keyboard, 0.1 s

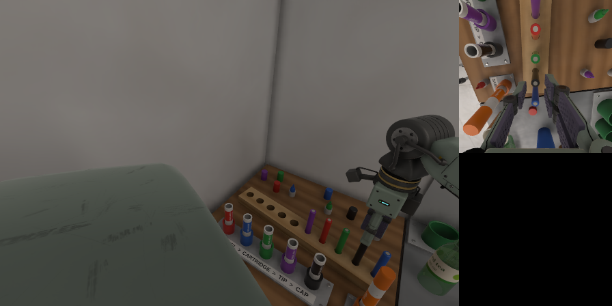R 322 416 333, 0 100 0, 72 0 70, 30. Base. Camera 1363, 0 52 85, 100 0 0

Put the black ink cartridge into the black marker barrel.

> f8
